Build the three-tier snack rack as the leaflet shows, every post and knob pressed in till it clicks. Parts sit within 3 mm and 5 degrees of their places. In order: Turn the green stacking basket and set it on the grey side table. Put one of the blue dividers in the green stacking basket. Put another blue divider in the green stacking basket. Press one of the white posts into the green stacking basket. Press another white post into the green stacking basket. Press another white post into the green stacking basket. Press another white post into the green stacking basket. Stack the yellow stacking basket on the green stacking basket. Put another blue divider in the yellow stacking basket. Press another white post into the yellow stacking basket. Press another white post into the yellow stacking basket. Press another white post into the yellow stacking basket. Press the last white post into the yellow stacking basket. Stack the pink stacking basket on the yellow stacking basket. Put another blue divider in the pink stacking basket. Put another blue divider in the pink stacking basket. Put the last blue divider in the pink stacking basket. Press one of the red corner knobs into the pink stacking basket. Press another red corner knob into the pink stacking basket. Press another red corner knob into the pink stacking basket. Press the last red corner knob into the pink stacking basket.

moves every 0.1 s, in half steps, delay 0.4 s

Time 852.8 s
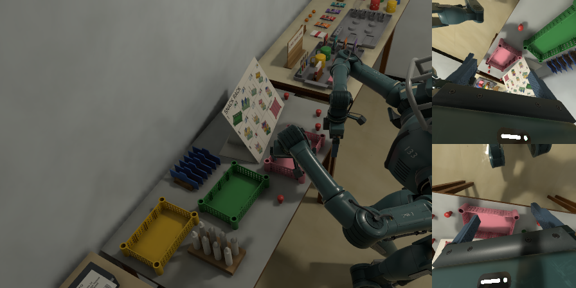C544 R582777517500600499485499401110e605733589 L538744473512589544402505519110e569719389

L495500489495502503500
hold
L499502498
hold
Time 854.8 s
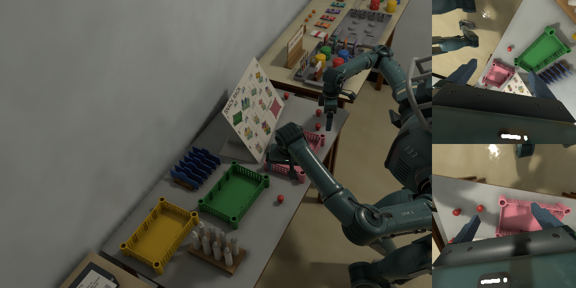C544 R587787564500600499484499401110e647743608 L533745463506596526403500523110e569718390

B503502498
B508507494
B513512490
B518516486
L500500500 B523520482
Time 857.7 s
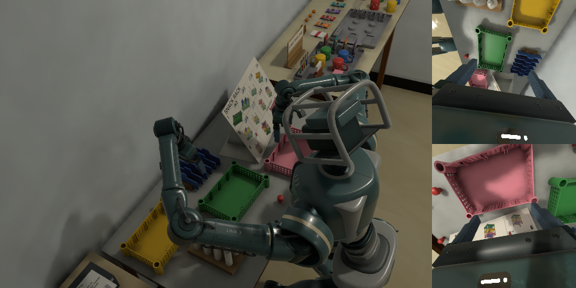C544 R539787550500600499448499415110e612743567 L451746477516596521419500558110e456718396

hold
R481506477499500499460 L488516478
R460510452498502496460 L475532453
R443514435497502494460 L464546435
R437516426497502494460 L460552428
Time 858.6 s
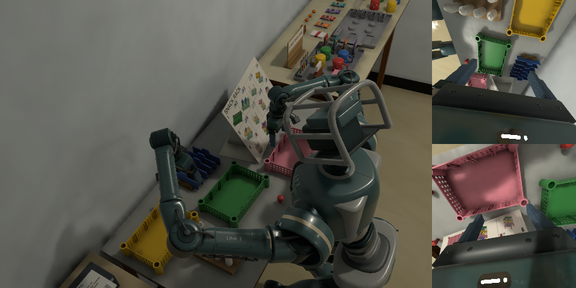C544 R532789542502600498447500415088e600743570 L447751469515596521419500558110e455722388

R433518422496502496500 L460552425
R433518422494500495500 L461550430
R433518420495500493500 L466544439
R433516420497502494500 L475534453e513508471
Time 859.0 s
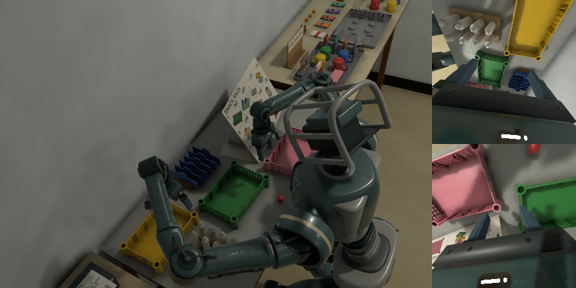C544 R517793524508600495446500416059e575744570 L437763452515596522419500558110e457730373

R433516420496502496500 L486518474
R433518422494502495500 L494504492500500500500
R433518422494502495500
R433518422496502496500
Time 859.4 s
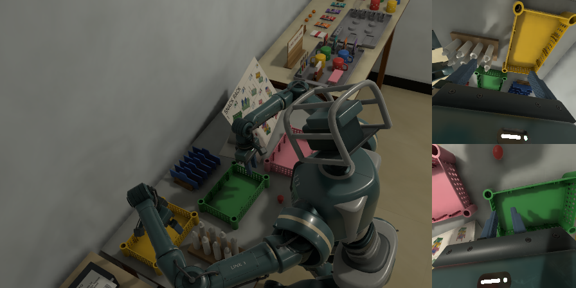C544 R502797507513599492445500416028e552747561 L429774437515596522419500558110e460736363

R437516426496502496500
R443514435496502496500
R455512448497502497500
R467508465499500499500
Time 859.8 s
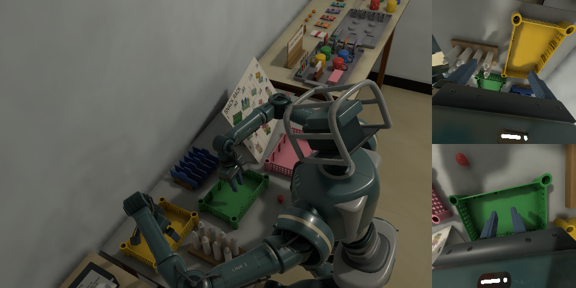C544 R487801489518598488444500417028e533750547 L427777434515596521419500558110e461736361

R484504482
R494502495
hold
hold
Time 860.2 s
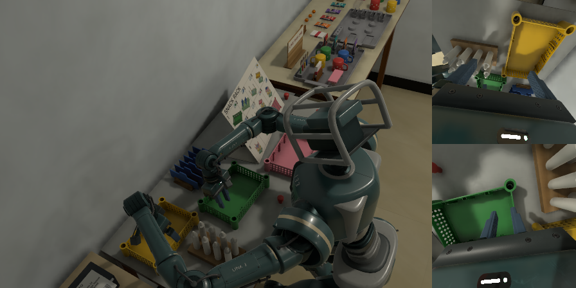C544 R475804475521597485442500418028e522752531 L427777434515596521419500558110e461736361

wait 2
R497510497500502500500
R494520495
R496522496
R499516499
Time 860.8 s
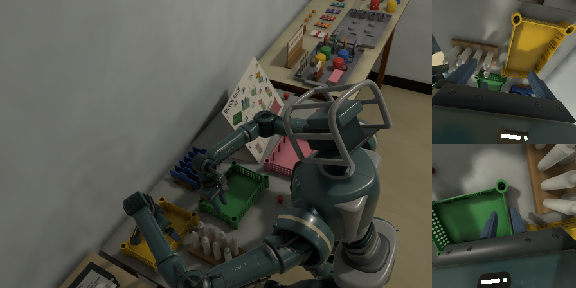C544 R473805472521597485443500418028e520752528 L427777434515596521419500558110e461736361

R500510500
hold
hold
hold
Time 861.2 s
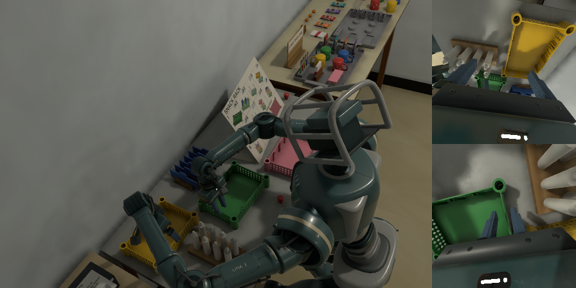C544 R472808472521597485442500419028e520753527 L427777434515596521419500558110e461736361

R500522500
R500544500
R500548500 L500500500
R500538500
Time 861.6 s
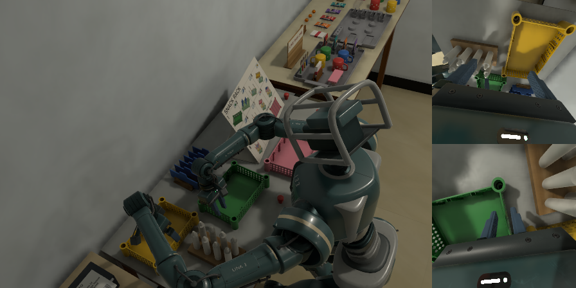C544 R472809472521597485442500418028e520754527 L427777434515596521419500558110e461736361

R499520499
R500508500
hold
hold
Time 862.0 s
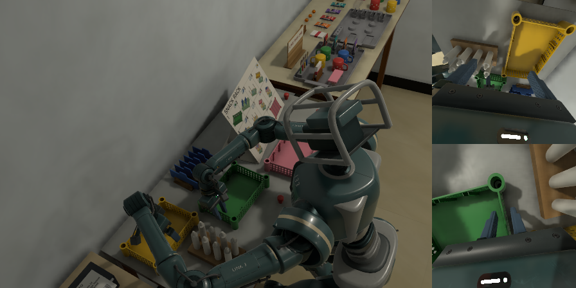C544 R472817472521597485442500418028e520758526 L427777434515596521419500558110e461736361

R500498500500500500471
hold
hold
hold
hold
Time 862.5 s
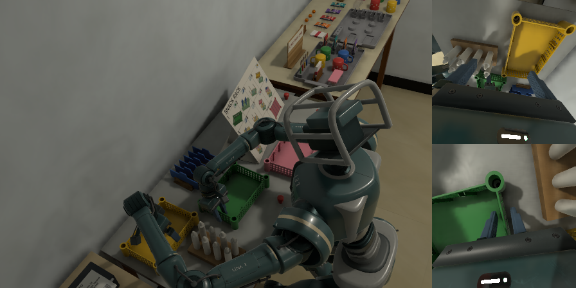C544 R472819472521597485442500418028e520759526 L427777434515596521419500558110e461736361

hold
R500498500
R500490500
R500476500500504500500
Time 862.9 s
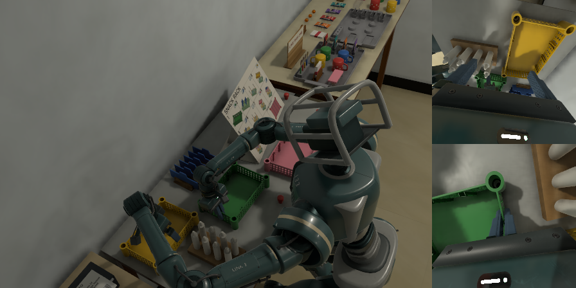C544 R472819472521597485442500418003e520759526 L427777434515596521419500558110e461736361

R499466501501518499500
R499460501501530499500
R497460506501536499500
R499460510501538499500
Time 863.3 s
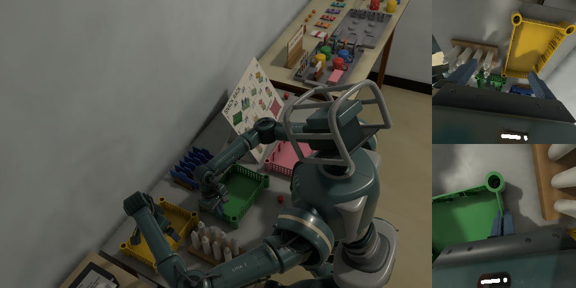C544 R472818471520597485442499418002e520759526 L427777434515596521419500558110e461736361

R499462513501538499500
R498464514501536499500
R498466517501536499500
R498466520501538499500
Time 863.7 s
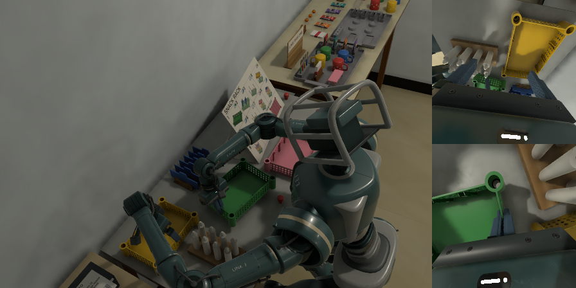C544 R472810472517597481427499432002e522755530 L427777434515596521419500558110e461736361

R498468523501538499500
R498470523501536499500
R498470526501536499500
R498472528501538499500
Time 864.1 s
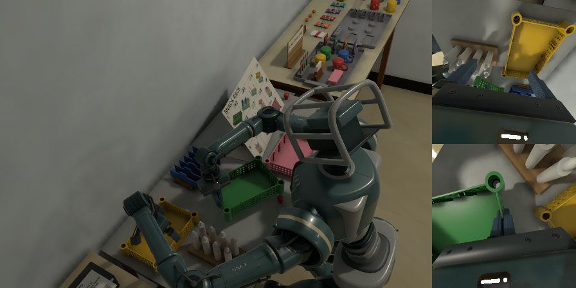C544 R471803475511597476411500455002e524752535 L427777434515596521419500558110e461736361

R499480531501538499500
R497490533501536499500e522488526
R497506530500536497500e518492522
R498524523500538497500e518506519 Le500500500
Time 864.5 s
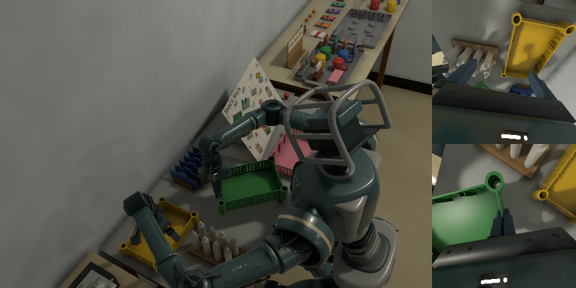C544 R470796480504597474401500483002e528749541 L427777434515596521419500558110e461736361

R498532514500538497500
R499534507501536499500
R499540504500536497500
R497538503500538497500
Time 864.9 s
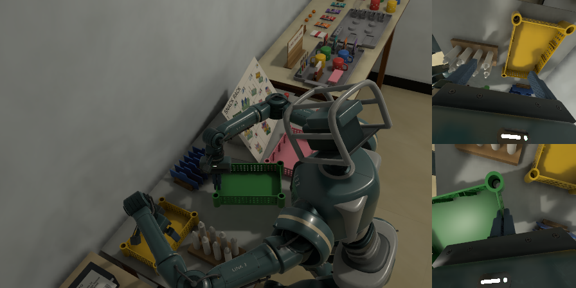C544 R470794487496597474401500512002e533747546 L427777434515596521419500558110e461737361

R499536501500538497500
R500534500500534497500
R500520500499520499500
hold
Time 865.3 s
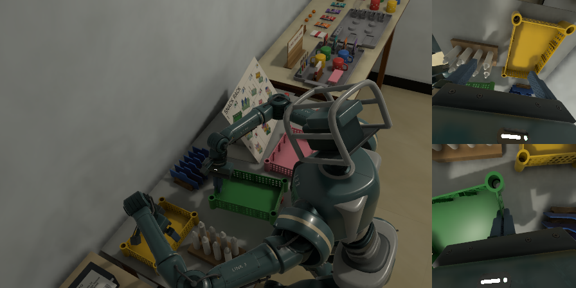C544 R469802489489597476408500540002e535750549 L427777434515596521419500558110e461736361

hold
hold
hold
R500512500
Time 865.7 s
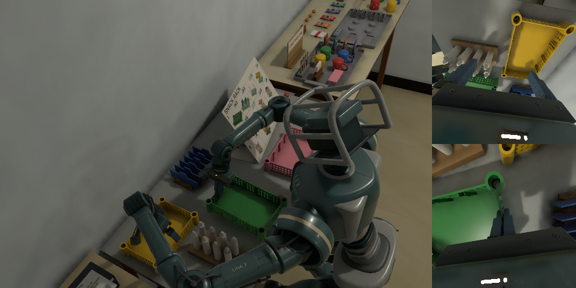C544 R469809490484597480420500561002e536753549 L427777434515596521419500558110e461736361

R501524499
R503530500
R501530501500502497500
R500532500
R501530499499500499500
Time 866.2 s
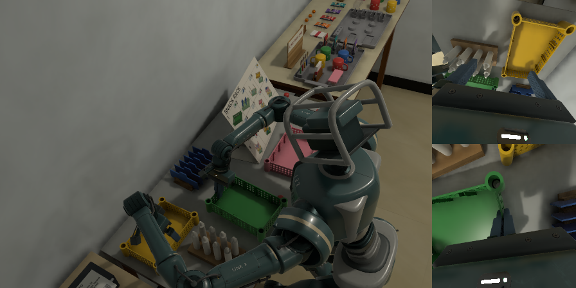C544 R469810490484597479420500560002e536753549 L427777434515596521419500558110e461736361

R501518499
hold
hold
hold
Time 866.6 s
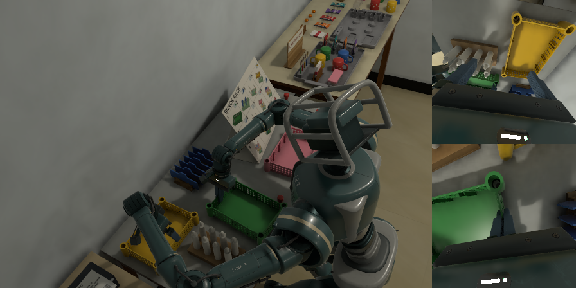C544 R469817490485597480421500561002e536757548 L427777434515596521419500558110e461736361

R500506500500500500525 L500500500
hold
hold
hold
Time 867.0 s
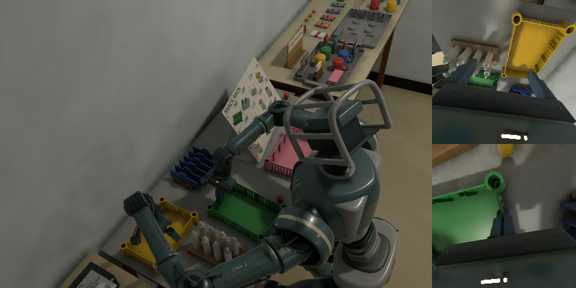C544 R469819490484597479421500561002e536758548 L427777434515596521419500558110e461736361

hold
hold
R500478500
R500442500
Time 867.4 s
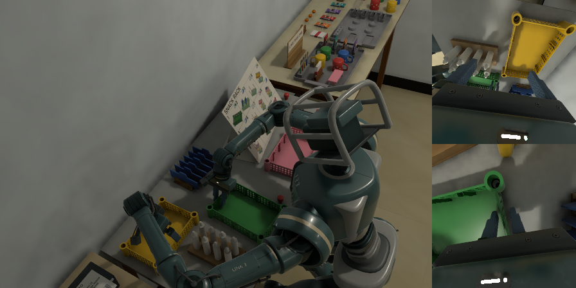C544 R469820490484597480421500561028e536758548 L427777434515596521419500558110e461736361

R496430504499508501492
R486448512497524503500
R477468519497534503500
R470480524496536504500
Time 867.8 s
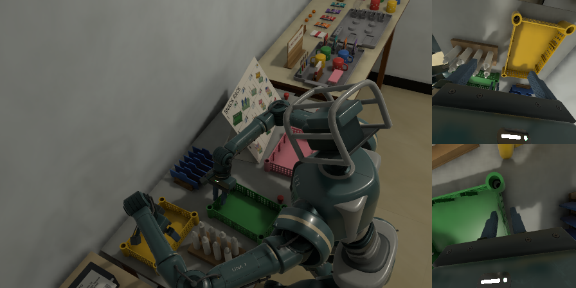C544 R469816489484597479421500561027e536758548 L427777434515596521419500558110e461736361

R466488526496536504500
R464492527496538504500
R464494527497538506500
R465496530497536506500
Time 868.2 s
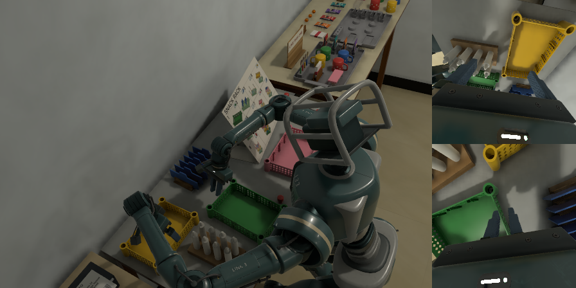C544 R465806492479596481433500575019e537752550 L427777434515596521419500558110e461736361

R465498530497536506500
R465498530499536507500
R466498528499536507500
R466498528499538507500
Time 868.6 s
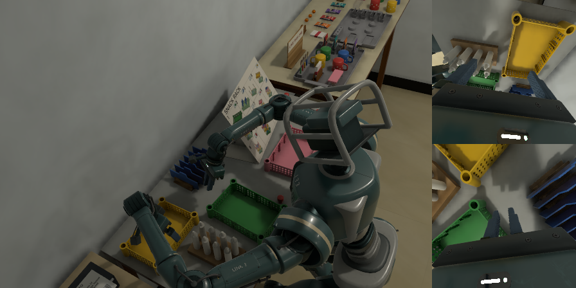C544 R458804499470594486457500590019e537752550 L427777434515596521419500558110e461736361

R466498531499538507500
R466498531499536507500
R466498531500536506500
R466498531502536507500
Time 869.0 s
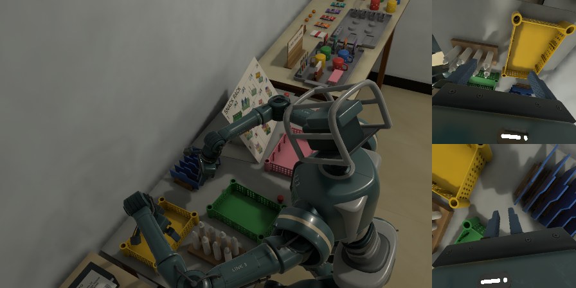C544 R450804505463593494483500599019e535751549 L427777434515596521419500558110e461736361

R467498530502536507500
R467498530502536507500
R469498531503538506500
R469498531503538506500
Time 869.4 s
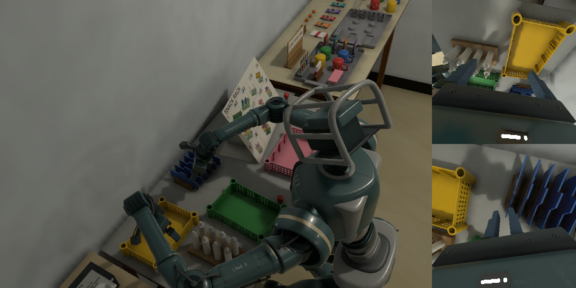C544 R443803512458591504512500599019e533751546 L427777434515596521419500558110e461736361

R469498531503536506500
R470498530503534506500
R477498522503526506500
hold
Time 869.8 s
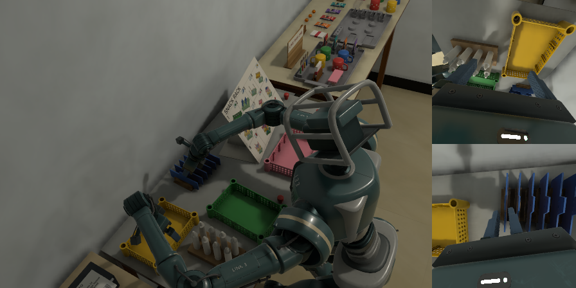C544 R436803519457589518539500592019e529751541 L427777434515596521419500558110e461736361

R497500503500502500500
hold
R500500500500500500500
hold
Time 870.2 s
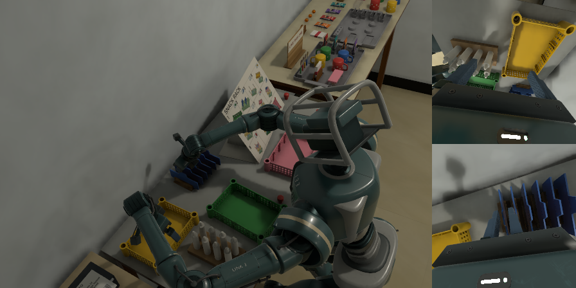C544 R430803524459587529558500582019e524751535 L427777434515596521419500558110e461736361

hold
R497510494
R495522490
R495530493
R498532496500498500500
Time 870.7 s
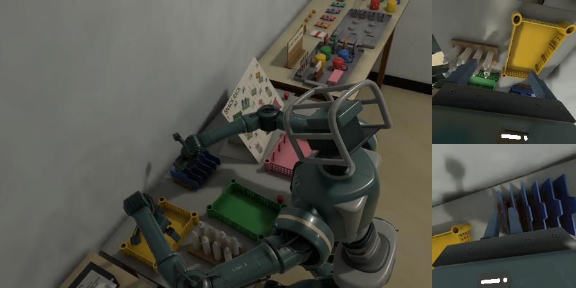C544 R430803525459587529558500581019e524751534 L427777434515596521419500558110e461736361

R499536499
R500540500
R500536500
R500526500
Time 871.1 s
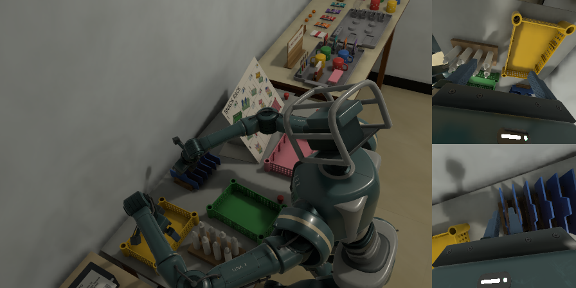C544 R429807523459587529558500582019e523753533 L427777434515596521419500558110e461736361

R500514500
hold
hold
R500500500500500500480
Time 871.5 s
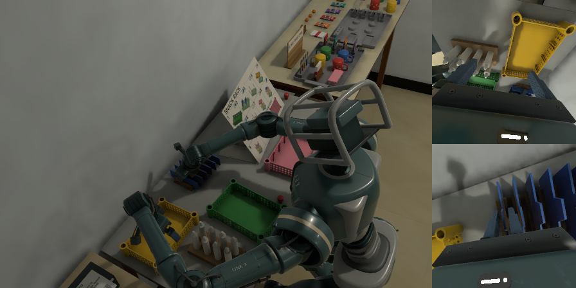C544 R429815523459587529557500582019e523757532 L427777434515596521419500558110e461736361

hold
hold
hold
hold
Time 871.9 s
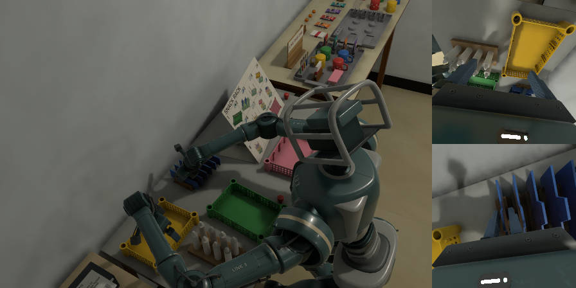C544 R429816523459587529557500582018e523757531 L427777434515596521419500558110e461736361

hold
R500494500
R500470500
R501444499500498500500
R507438493500484500500
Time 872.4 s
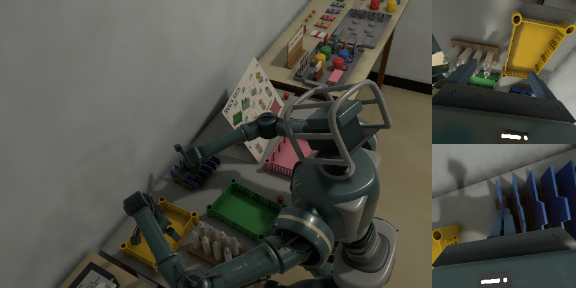C544 R429816523459587529557500582003e523758531 L427777434515596521419500558110e461736361

R512446487500470500500
R525458479500464500500e528474544
R535468470500462500500
R542480465500462500500
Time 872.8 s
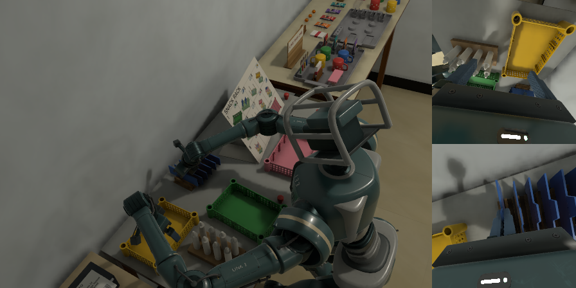C544 R430808523458587528555500583003e523754533 L427777434515596521419500558110e461736361

R544490464500464500500
R546496464499464499500
R546498464499462499500
R546500464500462500500
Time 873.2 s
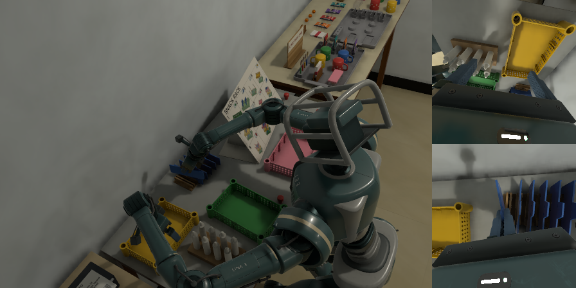C544 R436800517452586516531500595003e529749542 L427777434515596521419500558110e461736361

R546500464500464500500
R548500462499464499500
R548500462500462500500
R549502464500462500500
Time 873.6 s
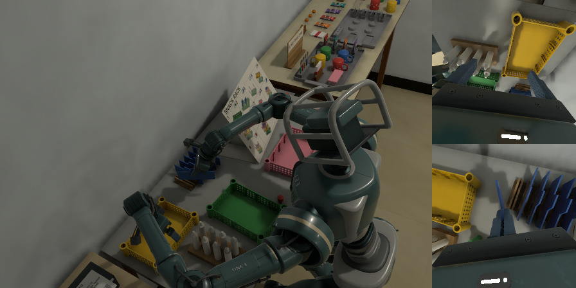C544 R446799509450586502503500600003e536749549 L427777434515596521419500558110e461736361

R549502464500464500500
R548502462499464499500
R549502464500464497500
R549500464501462499500e515496511
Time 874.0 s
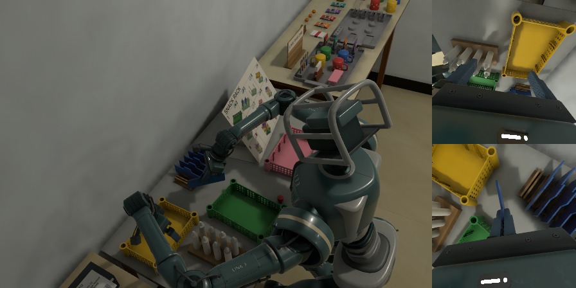C544 R456799501451586488475500597003e542750555 L427777434515596521419500558110e461736361

R549500464500462500500e515494511
R551500465500464500500
R549500467500464500500
R545500468500466500500
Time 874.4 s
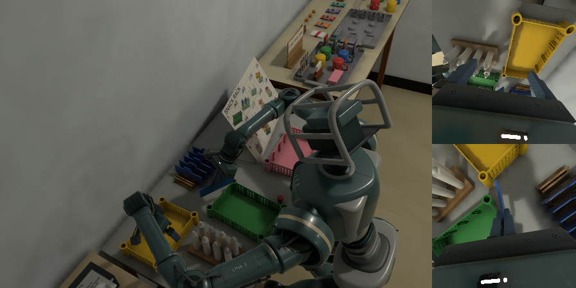C544 R467799493457587475450500586003e546751558 L427777434515596521419500558110e461736361

R540502471499470499500
R525502485499482499500
hold
hold
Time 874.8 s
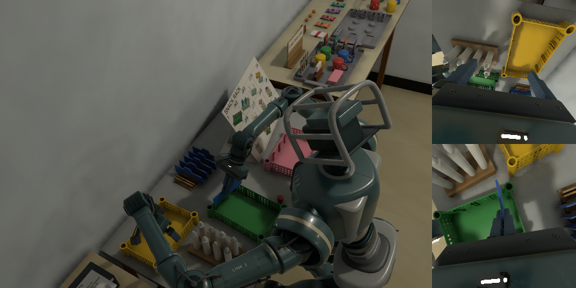C544 R478799485465586464428499569003e549751560 L427777434515596521419500558110e461737361

hold
hold
R497514497503502500500
R496530499
R497544500
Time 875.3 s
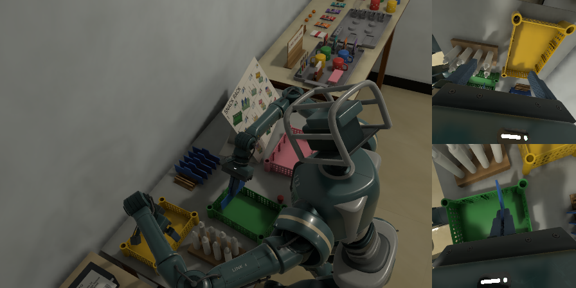C544 R482799483470586460420500561003e550752560 L427777434515596521419500558110e461736361

R500546500
R501528499
R500510500
hold
